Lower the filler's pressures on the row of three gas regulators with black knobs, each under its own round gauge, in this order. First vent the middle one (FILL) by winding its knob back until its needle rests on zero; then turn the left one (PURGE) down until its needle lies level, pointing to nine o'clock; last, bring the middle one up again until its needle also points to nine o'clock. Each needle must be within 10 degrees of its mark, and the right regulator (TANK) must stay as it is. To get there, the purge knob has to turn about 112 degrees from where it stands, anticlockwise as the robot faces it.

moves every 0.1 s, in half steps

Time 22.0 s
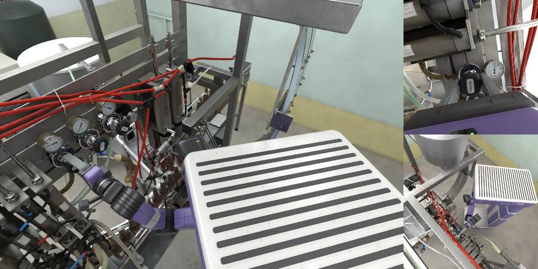C546 R390642352415500553499400499056e466723335

R504498500500500500500
hold
hold
hold
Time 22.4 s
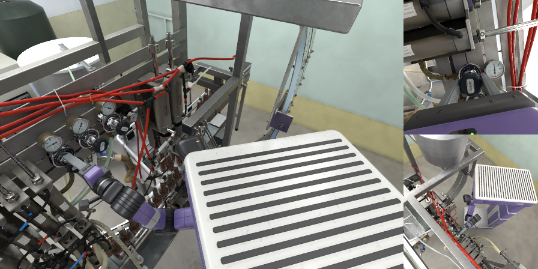C546 R390642352415500553499400499056e466723335

R504498500500500500526
hold
R504496500
hold
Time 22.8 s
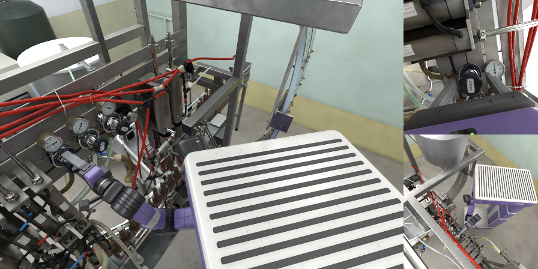C546 R390642352415500553499400499082e466723335

R506496498
R518496492
R534498484496500504500
R546498482490500506500
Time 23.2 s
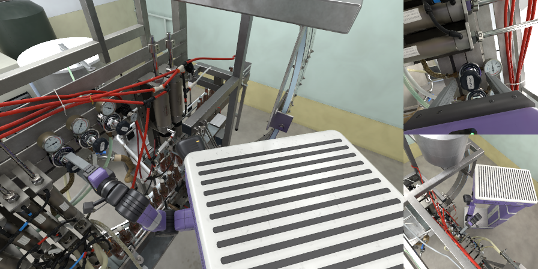C546 R395642350415500552501400501082e466723334

R552496486486500508500
R554496506482500512500
R554496530476500514500
R552494552474500516500e504508492
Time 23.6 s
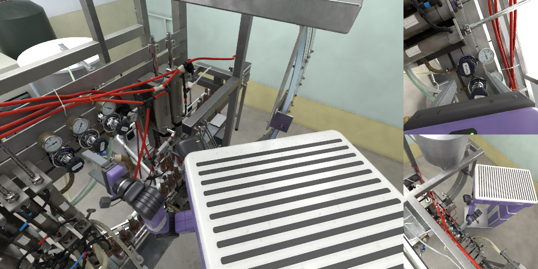C546 R406642353415500552510402517082e467725331

R546494566474500516500e504508488
R534498570474502516500e502504500
R520496566474502516500e500502512
R496496554478500514500
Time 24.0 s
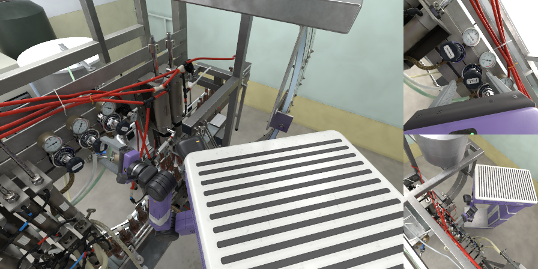C546 R411641368415500552522409536082e467726331

R476496540482500510500
R470498528488502506500
R474496520494502504500
R484496512
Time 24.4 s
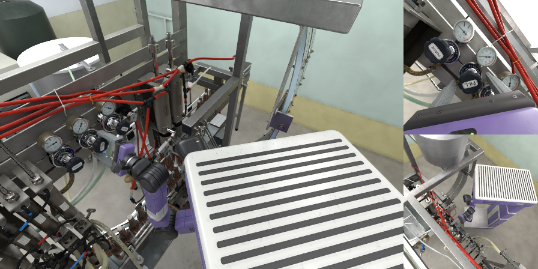C546 R405641374415501553526413543082e467726333

R492498506500500502500
hold
hold
hold
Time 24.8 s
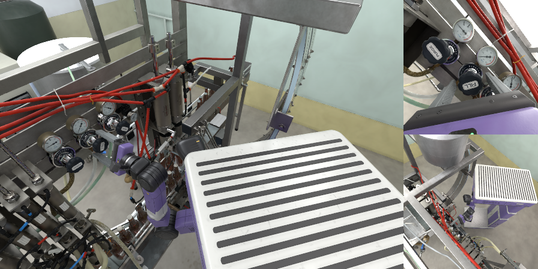C546 R404642374415500553526413543082e467726333

R504496500500500500460
R502496500500500500460
R502496500500500500460
hold
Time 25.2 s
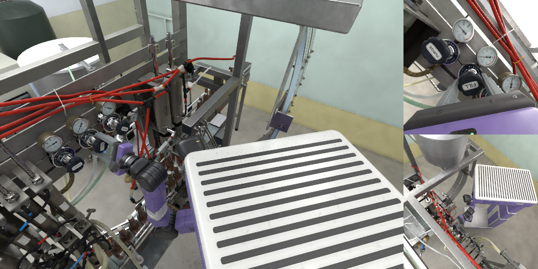C546 R403642374415501553526413543057e467726334

R504498500500500500460
R506494500500500502490
R504494500500500502490
R504494500500500502490
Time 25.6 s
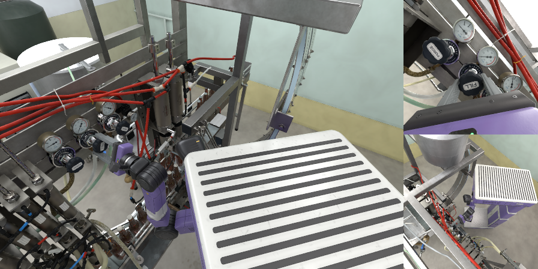C546 R403642374415501553526413543057e467726333

hold
hold
hold
hold
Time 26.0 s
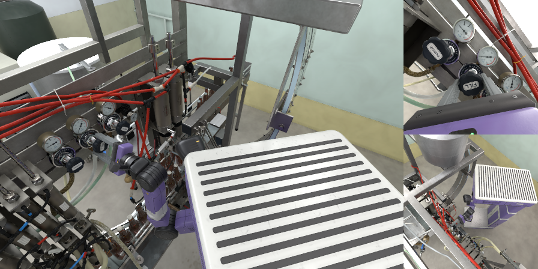C546 R403642374415501553526413543057e467726333

R504494500486500510500
R504494500470500520500
R506494500450500532500
R506494502434500542500
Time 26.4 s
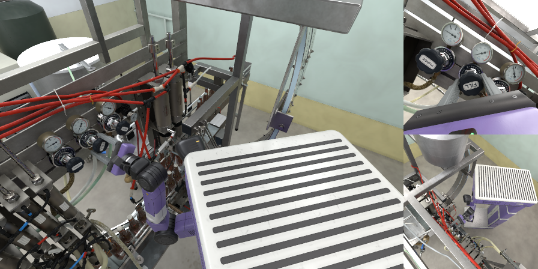C546 R403642374415500552540435565057e467725329

R506494502428500546500
R506494502426500546500
R506494502426500546500
R506494502428500544500
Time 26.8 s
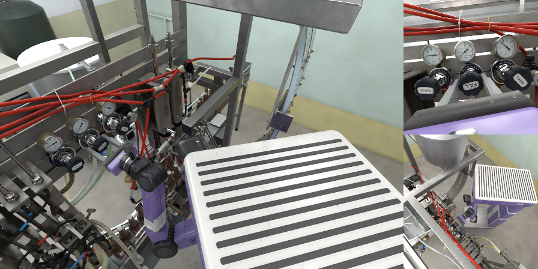C546 R403642374415500552552495585057e468723316

R506496502438500538500
R506496502450500530500
R506496502466500520500
R506496504482500510500
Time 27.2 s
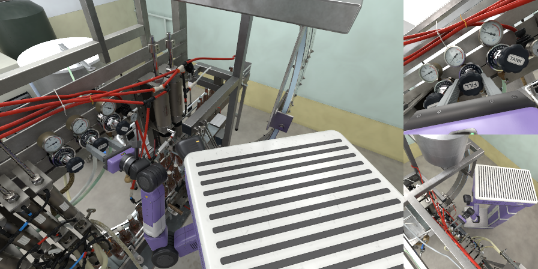C546 R403642374415500552550532581057e468721308

R506496504492500504500
hold
hold
hold
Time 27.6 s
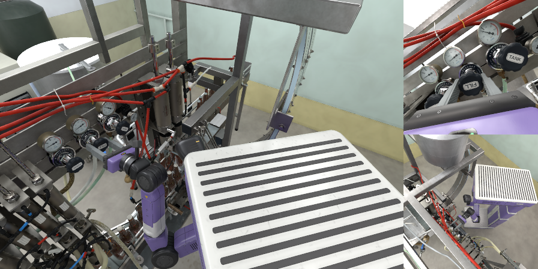C546 R403642374415500552549534580057e469720307

hold
hold
hold
hold
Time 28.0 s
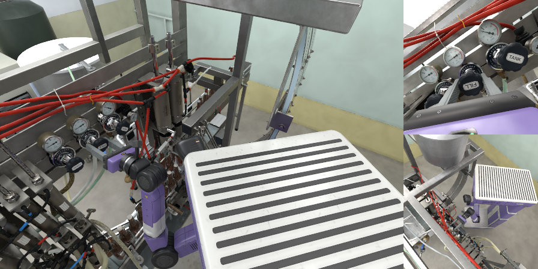C546 R403642374415500552549534580057e468720307

hold
hold
hold
hold
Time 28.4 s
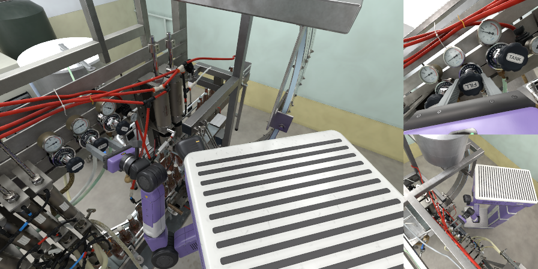C546 R403642374415500552549534580057e468720307

hold
R504498500
hold
hold
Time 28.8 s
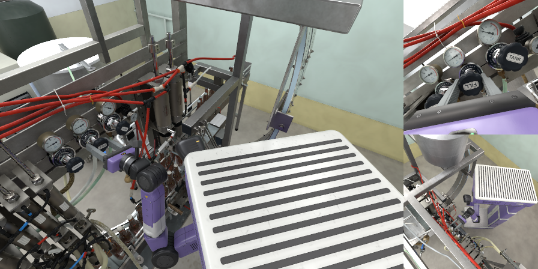C546 R403642374415500552549534580057e469720307

hold
hold
hold
hold
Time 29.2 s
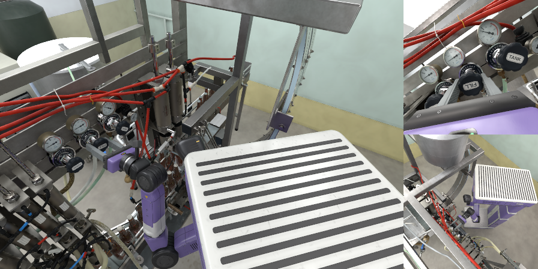C546 R403642374415500552549534580057e469720307

hold
hold
R504498500500500500524
hold
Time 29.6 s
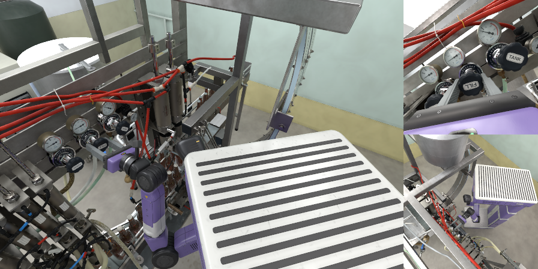C546 R403642374415500552549534580066e469720307

hold
hold
R506498496
R522496490
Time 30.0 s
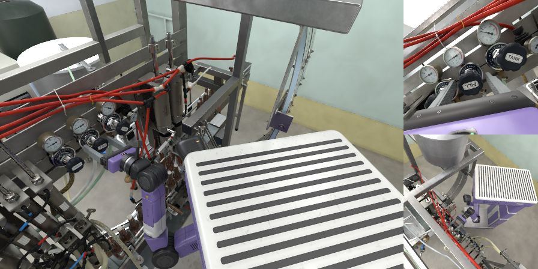C546 R404642374415500552549534580081e469720307

R540496478500502500500
R558496462500508500500
R568498446500516500500
R568498432498530500500
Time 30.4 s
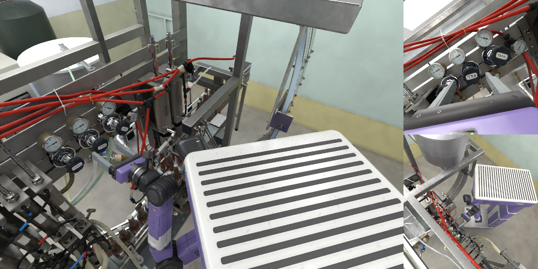C546 R417642364420500560556535575081e472722300

R564496430500540500500
R554496436500538500500
R540496450500530500500
R528496468500522500500
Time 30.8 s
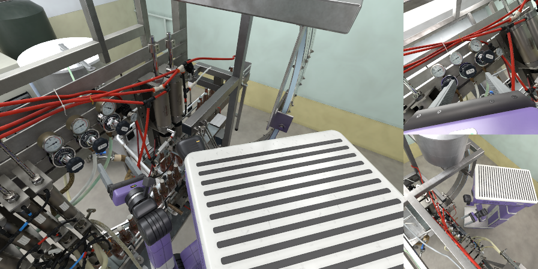C546 R426641352436500577572535560081e479725289

R518496482500514500500
R508498492
R504498498
hold
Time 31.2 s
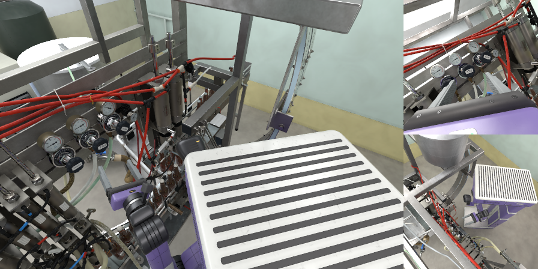C546 R428641350441500580575535556081e480725287

hold
hold
hold
R506496502
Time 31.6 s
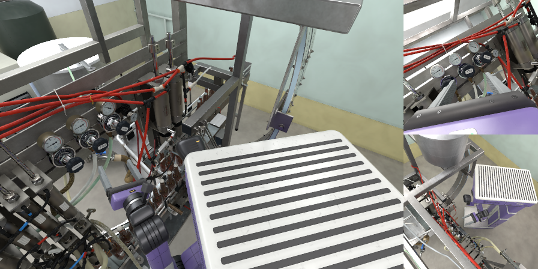C546 R428641350441500580575535556081e480725287

R508496502
hold
hold
hold
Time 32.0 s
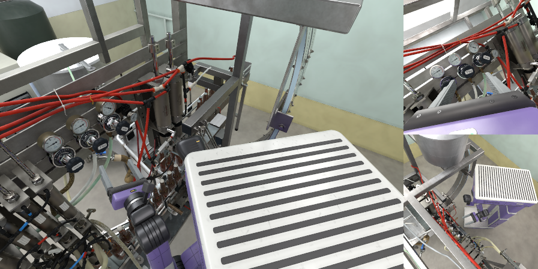C546 R428641350441500580575535556081e480725287

hold
hold
hold
hold
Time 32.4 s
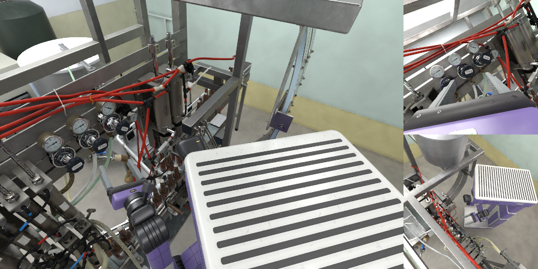C546 R428641350441500580575535556081e480725287

hold
hold
hold
hold
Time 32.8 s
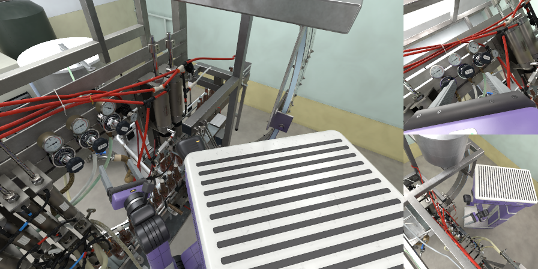C546 R428641350441500580575535556081e480725287

hold
hold
hold
hold
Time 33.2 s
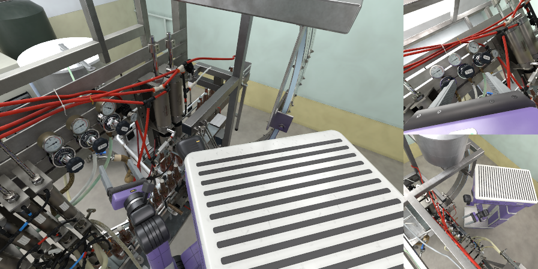C546 R428641350441500580575535556081e480725287

done
